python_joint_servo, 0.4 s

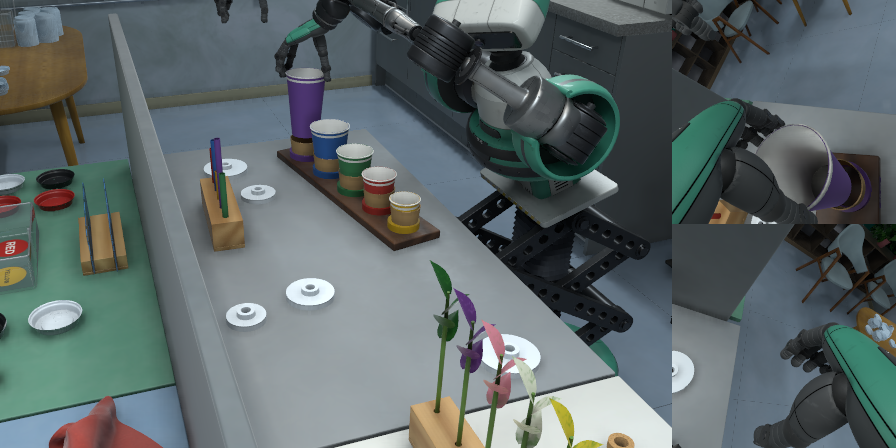R joints 146 61 -86 81 -102 100 -144, 580 -397 1113, 0 0 -100, 94 -35 0, 76, tips 15 1 125, 21 92 126, 4 92 125, -12 92 122, -27 93 108. L joints 143 -15 -89 65 99 -67 41, 467 -287 1001, 1 1 -100, -71 70 0, 91, tips 15 7 124, 21 -101 126, 4 -97 125, -12 -94 122, -28 -94 107. Torso joints 101. Base. Camera 922 1284 1495, -28 -83 -48, -95 32 0
right.servo_j([2.552, 1.058, -1.499, 1.419, -1.773, 1.745, -2.521])
right.gripper.move(0.076)
right.move_thumb(0.015, 0.001, 0.125)
right.move_index(0.021, 0.092, 0.126)
right.move_middle(0.004, 0.092, 0.125)
right.move_ring(-0.012, 0.092, 0.122)
right.move_little(-0.027, 0.093, 0.108)
left.servo_j([2.490, -0.270, -1.561, 1.131, 1.724, -1.168, 0.717])
left.gripper.move(0.091)
left.move_thumb(0.015, 0.007, 0.124)
left.move_index(0.021, -0.101, 0.126)
left.move_middle(0.004, -0.097, 0.125)
left.move_ring(-0.012, -0.094, 0.122)
left.move_little(-0.028, -0.094, 0.107)
torso.move(0.101)
base.move(0.000, 0.000, 0.000)

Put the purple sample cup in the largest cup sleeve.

right.move_index(0.021, 0.093, 0.126)
right.move_little(-0.027, 0.094, 0.108)
left.servo_j([2.459, -0.258, -1.577, 1.183, 1.699, -1.127, 0.767])
left.gripper.move(0.076)
left.move_thumb(0.015, 0.003, 0.126)
left.move_index(0.021, -0.100, 0.126)
left.move_middle(0.004, -0.095, 0.125)
left.move_ring(-0.013, -0.094, 0.122)
